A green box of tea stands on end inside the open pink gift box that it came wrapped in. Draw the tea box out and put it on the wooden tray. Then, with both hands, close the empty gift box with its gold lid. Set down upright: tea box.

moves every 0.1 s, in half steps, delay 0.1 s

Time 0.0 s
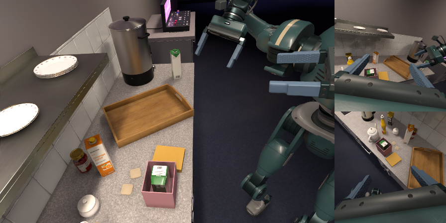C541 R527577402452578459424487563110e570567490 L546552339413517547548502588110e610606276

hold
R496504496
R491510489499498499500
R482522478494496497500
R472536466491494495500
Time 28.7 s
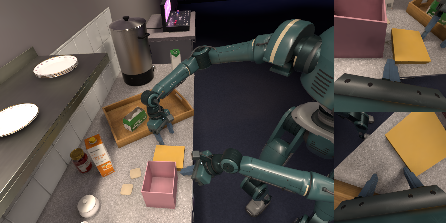C541 R482670402522597488447501415071e527600455 L495669359427564526534501594000e603626311

R482500513 L511500538500508500500
R479500502 L510500536500508500500
R477500495 L506500532500508500500
R478500485 L501500525500508500500
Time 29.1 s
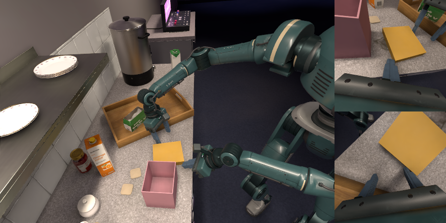C541 R477670404521597488447501415071e526600453 L497669366429564530539501592000e603627314

R479500478 L499500521500510500500
R480502471 L498500520500510500500
R483502468 L495500517500510500500
R489502468 L494500516500510500500
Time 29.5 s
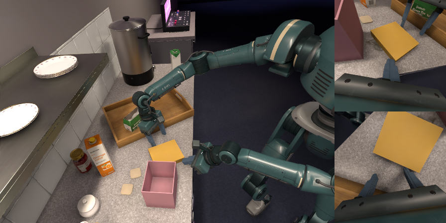C541 R472670400521597488446501416071e524602447 L498669370431564534545501589000e602625315

R493500466 L492500514500510500500e485480505
R497500468 L491500510501508501500e483478501
R502502469 L490500507501508501500e485480502
R503504473 L490500505500506500500e487482505
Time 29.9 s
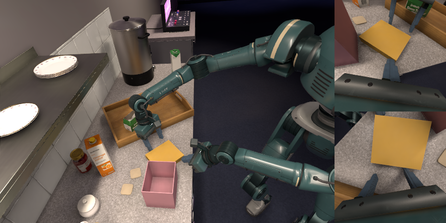C541 R470670394520597488446501416071e521603441 L497669372434564539551501586000e599622315

R506502476 L490500505500504500500e489484506
R504502487 Le494492503
hold
hold
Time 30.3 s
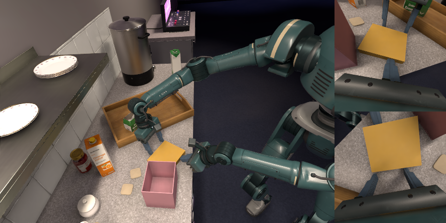C541 R470670390521597488447501415071e521604438 L496669373435564541554501584000e597619316

hold
Le496492496
Le490480491
R500500500 L500502500e485472486
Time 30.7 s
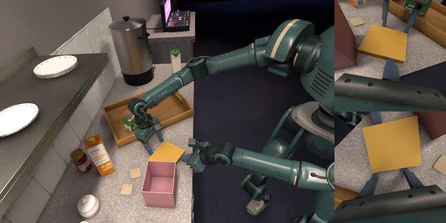C541 R470670390521597488447501415071e521604437 L496669373435564541553501584000e597619316

Le484470488
Le486468492
Le486468495
R497500500 L501504496e488474495
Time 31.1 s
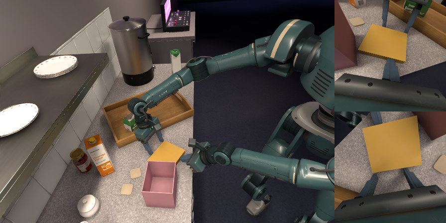C541 R470670390521597488447501415071e521604437 L496668373434564541553501585000e594612313

R493502499500502500500 L501504490501502501500e495488490
R490500493500504500500 L499506483503504503500
R488500486500508500500 L492506476505506507500
R491500483500508500500 L482506472505506510500
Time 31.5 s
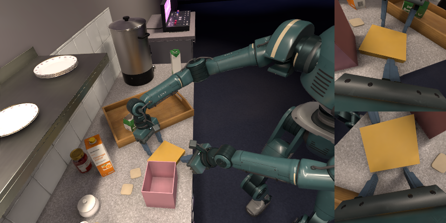C541 R469670390521597488445501416071e520604436 L496668372434561544556500583000e592609312

R496502483500506500500 L475506477503506508500
R504502487 L475506488502502507500
R504502493500502500500 L479508499500500506500
R504502496 L486508506
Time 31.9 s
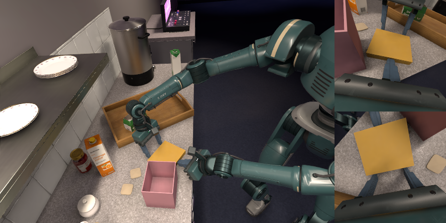C541 R468670386520597487442501418071e520604434 L492668368433556548559500581000e594613312

hold
R509502490
hold
L498508509
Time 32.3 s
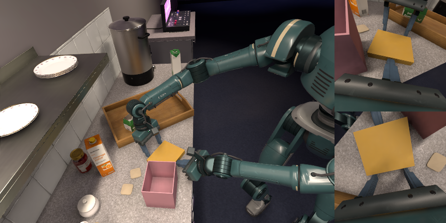C541 R468670387519597488441501419071e520604434 L491668368432555548558501581000e594614314

hold
hold
R508492488 L498500509
R507480490 L498488509
R508466491499494499500 L498470511499498499500
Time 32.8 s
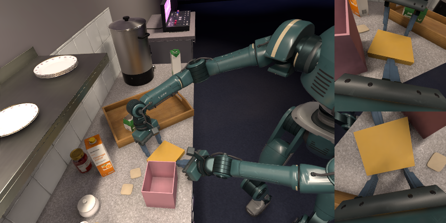C541 R468670387519597488441501419071e520604435 L491668368432555548558501581000e594613314

R508454494500492500500 L499450516499494499500
R507442493500490500500 L502438518500492497500
R505436494501488501500 L501434520500490497500
R504430493502486504500 L501426520498488496500e485444489
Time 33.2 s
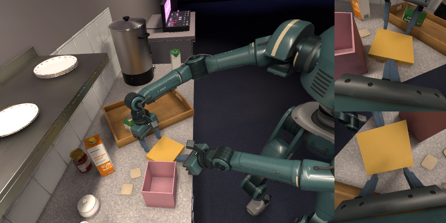C541 R468660387518598490444501417071e519600437 L492660369431558545555501583000e591604309

R505430488503484506500 L502422515498486496500e486448492
R502432474503482506500 L499424504498484496500
R500436459503480506500 L495432487497482494500
R499448439503478508500 L495444470497480494500
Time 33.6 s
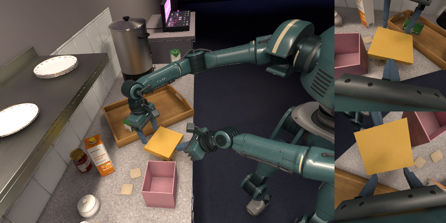C541 R467645386513599495453501412071e518595437 L493645371430561536546501589000e589593305

R499462428503478508500 L493458458497480494500
R498478419503478508500 L491474448498480493500
R498490417503480508500 L489486444498482493500
R498498414502480507500 L489492441500482494500
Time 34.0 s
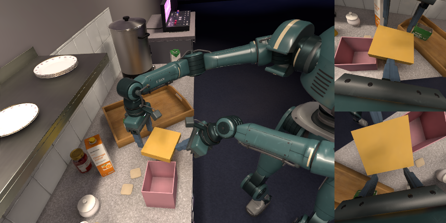C541 R465636372505600500467501406071e515592426 L493637361430567524533501594000e589587301

R501500414502482507500 L488494440498482496500
R501504416502482507500 L488498440498484496500
R501506419500482506500 L486502444498486496500
R503510429499484504500 L488506451500486497500
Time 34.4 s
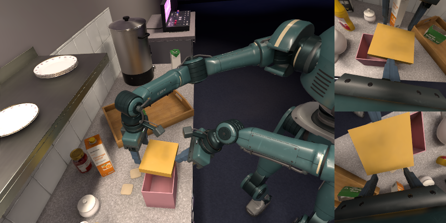C541 R463636356496600503479502402071e514590410 L492636348431571514521501598000e590585297

R503512440500486503500 L490508461500488497500
R507512460500490500500 L489506474500492500500
R507510474500494500500 L489504485500496500500
R508508486 L490502493500498503500
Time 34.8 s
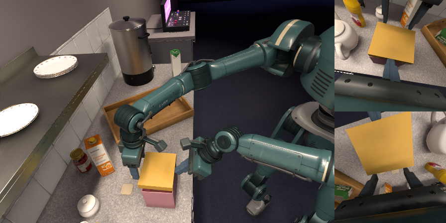C541 R461638344491600503488502401071e516589399 L491638340433574508513500599000e591585296

L491500498500498503500
R510502493498498496500
hold
R510502495
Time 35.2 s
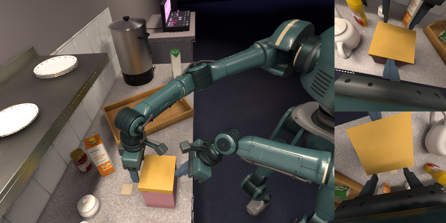C541 R461639343490599503489502401071e516589398 L491639338434575507511500599000e591586296

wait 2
R511506497500498494500 L493494502499500501500
R511508497498498490500 L493496502499500499500
R511512497497498489500 L493500502500500497500
R511516494498498490500 L494504503500500497500
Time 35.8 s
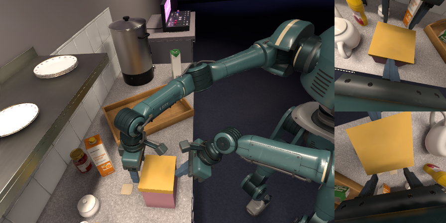C541 R461639343492600502489501401071e516589397 L491639338435576506511501599000e591586296

R511520494 L494510503
R511520494 L493512502
R510518495498498496500 L492512503500500503500
R510516495 L492510503
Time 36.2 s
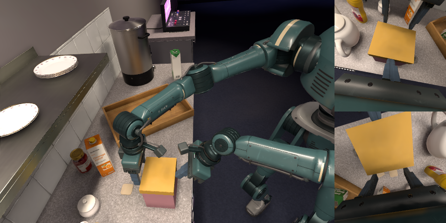C541 R461643343495600502489501401071e517590396 L492642338437578506511501599000e590587297

hold
hold
hold
R511506497 L492502500
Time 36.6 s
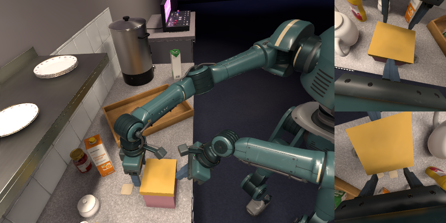C541 R461644343495600501490501401071e517591396 L492644339437578506511501599000e590588298

R510512495 L493506502
R504512496 L499504501
R500508497 L503502500
R493502499 L507502498
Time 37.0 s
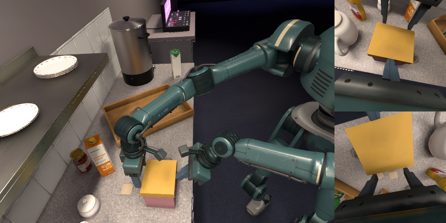C541 R461646342496600501490501401071e517591395 L492645339437577506511501599000e590588298

R489500500 L511500500
R493496502 L507494498500500503500
R499490501500500497500 L500490500502500507500
R506480500 L497482503502500513500
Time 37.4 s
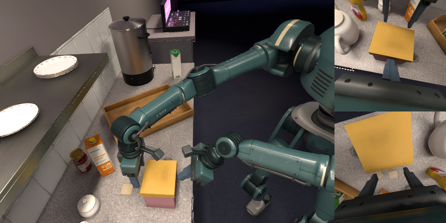C541 R460646343497600501490501400071e518590393 L493644338435576506511501599000e591588296

R513474498500500494500 L494476503502500521500e506492481
R528482496500502494500 L483476501502500527500
R539498496500502494500 L473482502504502531500
R539514496501500496500 L468490503504502531500
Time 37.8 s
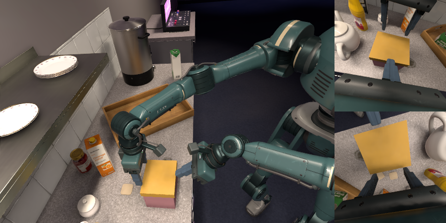C541 R464642342500600501489501401071e517589394 L491640339424564508511501599000e593588292

R532520497501500496500 L470498503504502528500
R518520498 L479510502502500518500
R506520500 L489522503502500510500
R500518500 L496522502
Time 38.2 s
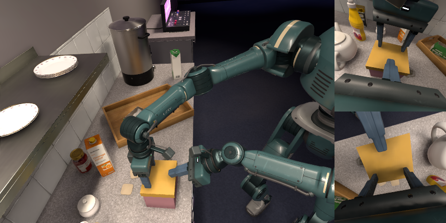C541 R470645341502600501489501401071e516593399 L485640339414550510512501599000e594595293

R500520500 L499518499
R500520500 L499518499
L499518499
hold
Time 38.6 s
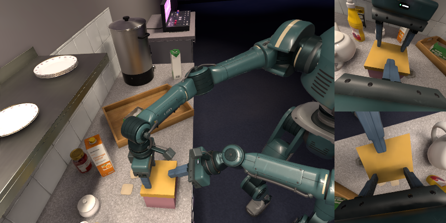C541 R470646341501600501489501401071e517594398 L485641340413548510512501599000e594598294

hold
R499514501 L498510496
R499506501500500497539 L500498497498498496540
R499494501 L504478496500500497540
R500478503 L513456498500500497540e505462477
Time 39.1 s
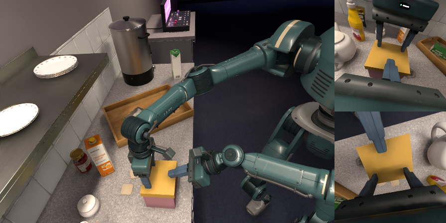C541 R470646341502600501489501401074e516594399 L485641339413548510512501599000e594598294

R499458507 L535446494500500497540e510460463
R498444514 L559450495500500500540e525470447
R495444523 L573456491500500500540
R494448527 L575460493500500500540
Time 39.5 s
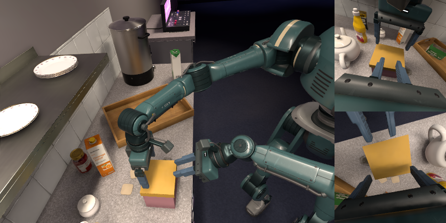C541 R469638343503600501489501401110e515590400 L492631339414549510512501599036e597591286

R494458527 L568466494500500500540
R495468523 L556472495500500500540
R496478513 L537482496500500500540
R498486509 L521488498500500500538
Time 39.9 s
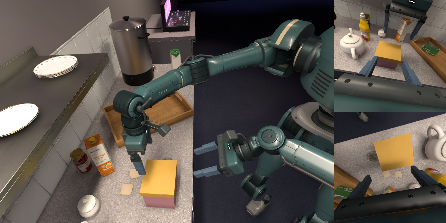C541 R468629348503600501489501401110e514586405 L507624337413549510512501599072e604588275

L511494500
hold
hold
hold
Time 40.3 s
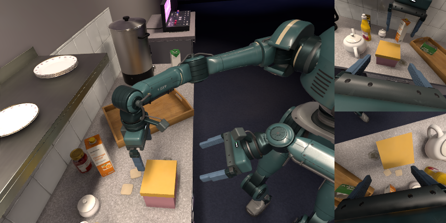C541 R468627349503600501489501401110e514585406 L510622337413549510512501599108e606588274

hold
hold
hold
hold
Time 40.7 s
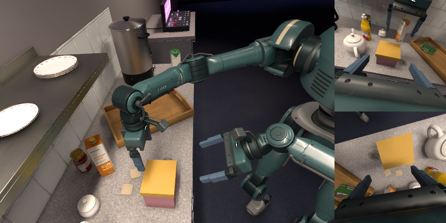C541 R468627349503600501489501401110e514586406 L510622337413549510512501599110e606588274

hold
hold
hold
hold
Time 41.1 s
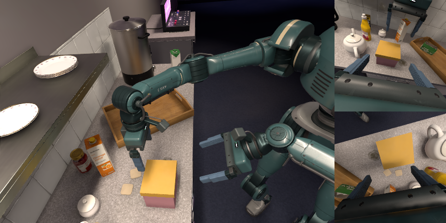C541 R468627349503600501489501401110e514586406 L510622337413549510512501599110e606588274

done
